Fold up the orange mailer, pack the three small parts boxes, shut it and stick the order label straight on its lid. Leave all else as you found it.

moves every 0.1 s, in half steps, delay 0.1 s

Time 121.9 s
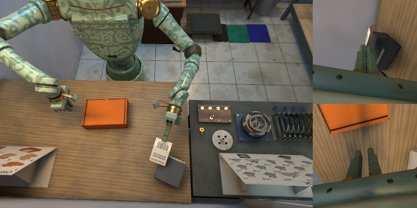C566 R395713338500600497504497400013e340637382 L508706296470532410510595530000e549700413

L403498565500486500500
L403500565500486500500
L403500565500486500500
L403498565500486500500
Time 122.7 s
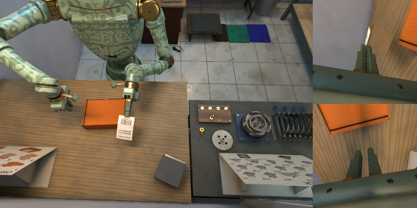C566 R395713338500600497504497400013e340637382 L465706325488531406504595530000e513728421

L401500565500486500500
L400500567500488500500
L403500565501488498500e410500529
L407500562501488498500e427492511
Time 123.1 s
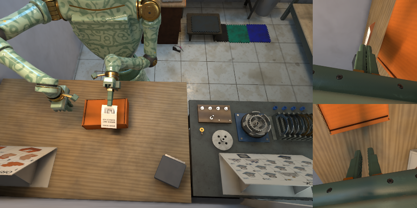C566 R395713338500600497504497400013e340637382 L443706339497531405501595531000e488733429

L432500547500490500500e455492498
L470500520
hold
hold
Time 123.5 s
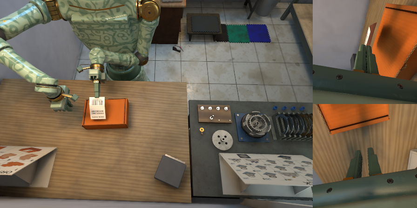C566 R395713338500600497504497400013e340637382 L428706349504531405499595531000e477732430

hold
hold
L501518494
L500538488
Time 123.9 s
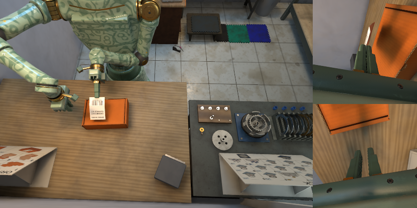C566 R395713338500600497504497400013e340637382 L428707348504531405499595531000e477732430

L499540493
L500532500
L500526504
L500524509
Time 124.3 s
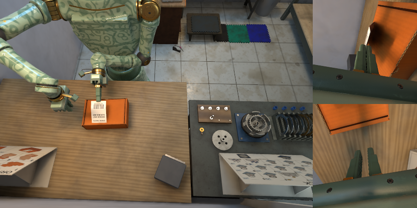C566 R395713338500600497504497400013e340637382 L428714347504531405499595531000e481733431

L500522509
L501520507
L501518507
L499514506500500500512
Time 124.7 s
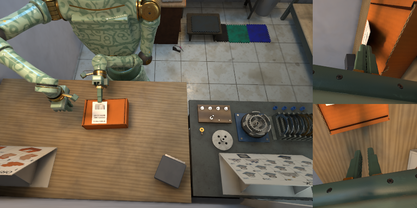C566 R395713338500600497504497400013e340637382 L428720348504531405499595531000e483733432

L501508503
hold
hold
hold
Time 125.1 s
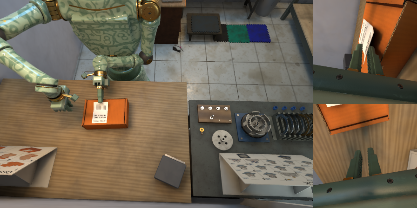C566 R395713338500600497504497400013e340637382 L428722349504531405499595531012e484734433

L501498503
L501496507
L501492523
L507486536500500500509
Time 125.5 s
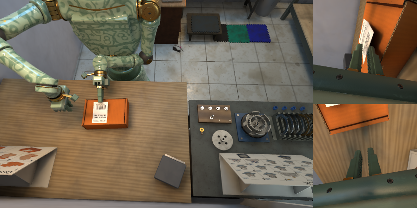C566 R395713338500600497504497400013e340637382 L428722349504531405499595531012e484734434

L544472527506500501500e521506519
R508500502 L587462508513500501509e535506511
R552504502 L609462495521500500500e527504509
R598508505 L615464487525500500510e507500504
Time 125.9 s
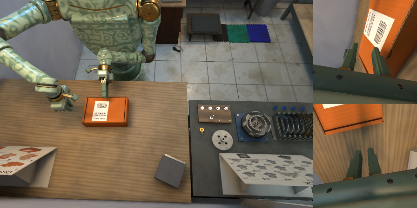C566 R395713338500600497504497400013e340637382 L438716355504536407499593536030e489735438

R616514506 L616464486528498500500e487498495
R615518508 L615464487530498501510e464494482
R600526506 L614466486530498501500e448488461
R582530505 L605470486525498500500e457482439
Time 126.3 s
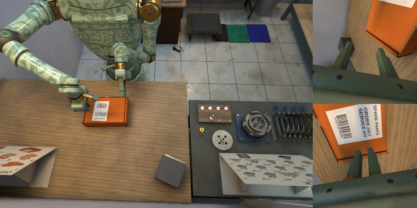C566 R419716339499600497504497400013e359638376 L463708352503554416498584554050e487734437

R547520502 L565480491516500500500e478486450
R516506500 L524490498
R499498502
hold
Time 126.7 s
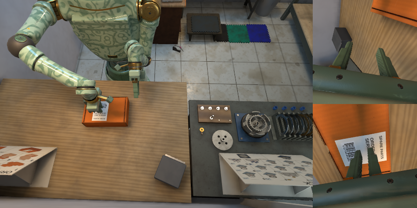C566 R430720340499600497504497400013e370641374 L478704350502564424498576564050e481732428

hold
hold
R500522504500504500500
R501544510500506500500
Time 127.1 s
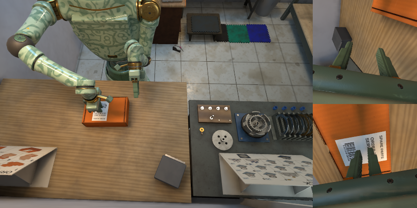C566 R430720340500600497504497400013e369641374 L478704350503564424498576564050e481732428

R502540508
R501522503
R500512500
hold
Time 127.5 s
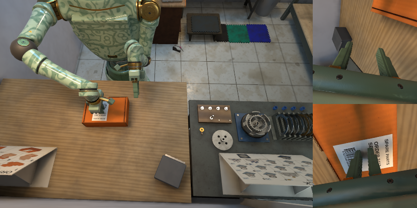C566 R430728341500600497502497400013e370645373 L478704350503564424498577564050e481732428

R499502502
R499496502
R499488502
R500482500500500500537
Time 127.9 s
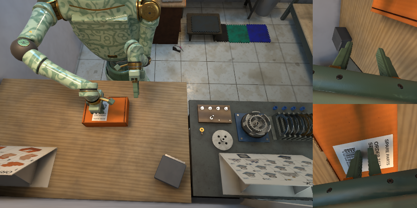C566 R430728341500600497502497400013e370645373 L478704350503564424498576564050e481732428

R500488500
hold
hold
hold
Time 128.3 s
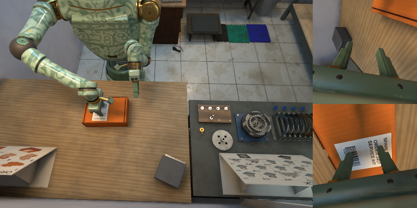C566 R430726341500600497502497400050e370644373 L478704350503564424498577564050e481732428

R499506502
R500514500
R500516500
R499514502
R501510503
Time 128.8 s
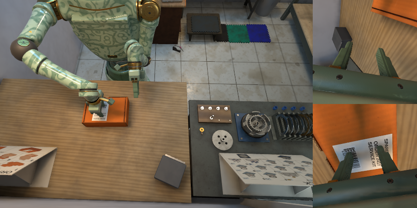C566 R430728341500600497502497400050e370646373 L478704350503564424498577564050e481732428

R499508502
R499502502
R501492503
R501486503
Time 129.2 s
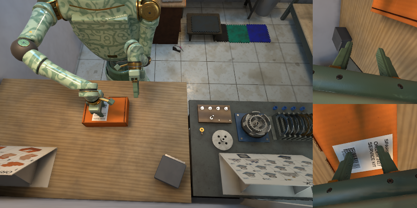C566 R430728341500600497502497400050e370646373 L478704350503564424498576564050e481732428

R499484502500500500537
hold
R500496500
hold
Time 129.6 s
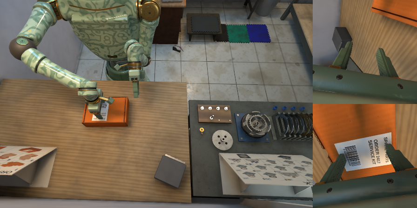C566 R430726341500600497502497400087e369644373 L478704350503564424498577564050e481732428

R502500501e503492502
R502506501
R500514500
R500518500
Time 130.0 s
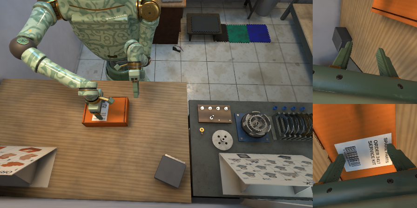C566 R430726341499600497502497400087e370644373 L478704350503564424498577564050e481732428

R500514500
R499510502
hold
hold
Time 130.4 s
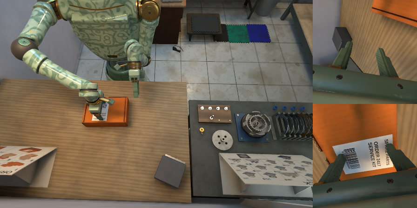C566 R430728341500600497501497400087e371645373 L478704350503564423498577564050e481732428

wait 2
R494462503498500499500
R483414506498500499497
R455400511496500500500
R425416519493500501500
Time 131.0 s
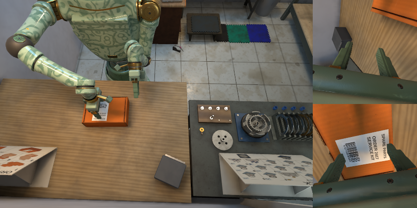C566 R428719341500600496501496400084e367639374 L478704350503564424498576564050e481732428

R407430523491500500500e405440542
R402436523491500500496
R401438524490500501500
R406442524492500502500
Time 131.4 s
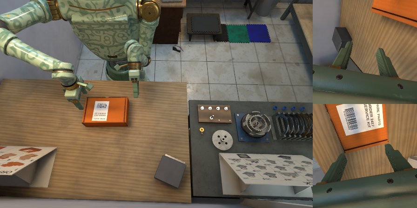C566 R410703345501599489501489401080e347627383 L478704350503564424498577564050e481732428

R441464515
R481488505
hold
hold
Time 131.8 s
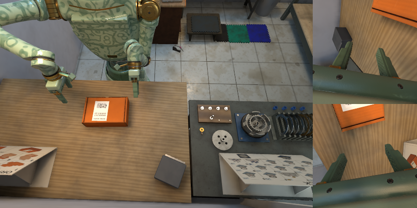C566 R397695348500599485501485401080e335624391 L478704350503564423498577564050e481732428

hold
hold
R499500502
R498500503
hold
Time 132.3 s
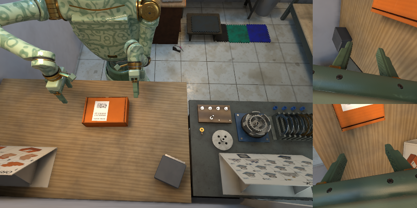C566 R397695348500599486501486401080e335623391 L478704350503564424498577564050e481732428

hold
R500498500
hold
hold
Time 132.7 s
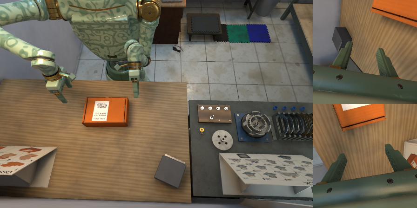C566 R397695349500599486501486401080e335623391 L478704350503564424498577564050e481732428

hold
hold
hold
hold
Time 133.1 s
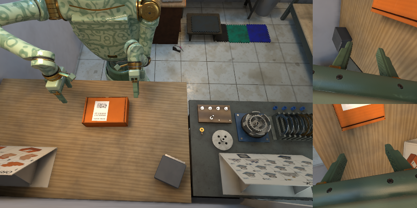C566 R397695349500599486501486401080e335623391 L478704350503564424498577564050e481732428

done
